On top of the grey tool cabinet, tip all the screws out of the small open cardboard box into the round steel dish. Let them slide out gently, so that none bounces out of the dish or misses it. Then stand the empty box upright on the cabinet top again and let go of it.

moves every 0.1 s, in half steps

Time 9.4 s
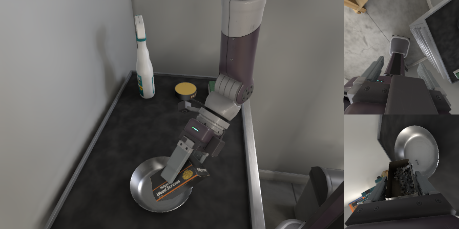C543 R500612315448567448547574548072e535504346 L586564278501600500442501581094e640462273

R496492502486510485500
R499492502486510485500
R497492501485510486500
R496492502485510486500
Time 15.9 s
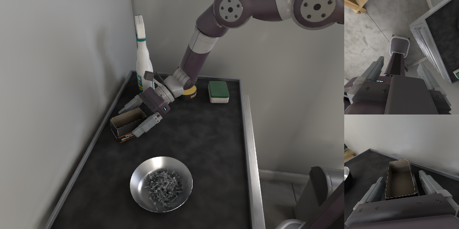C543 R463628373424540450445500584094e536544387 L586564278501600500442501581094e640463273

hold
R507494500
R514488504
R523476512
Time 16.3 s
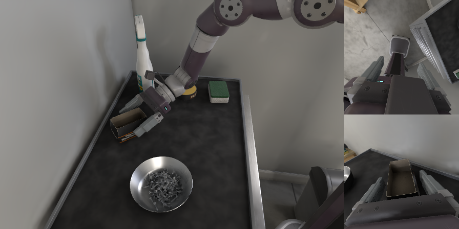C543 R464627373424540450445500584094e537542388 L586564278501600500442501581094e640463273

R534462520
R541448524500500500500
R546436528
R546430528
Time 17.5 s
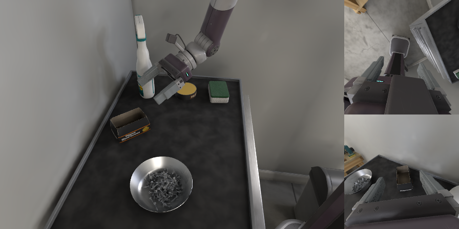C543 R479604384423540450445500584094e546518396 L586564278501600500442501581094e640463273

hold
hold
hold
hold
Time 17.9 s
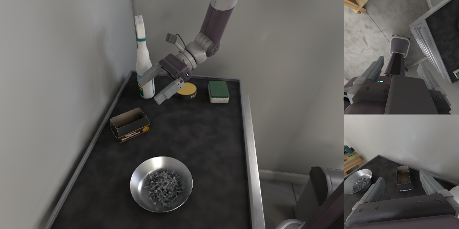C543 R479604384423540450445500584094e546518396 L586564278501600500442501581094e640463273

hold
hold
hold
hold
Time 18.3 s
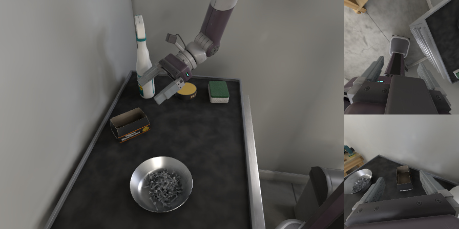C543 R479604384423540450445500584094e546518396 L586564278501600500442501581094e640463273

done
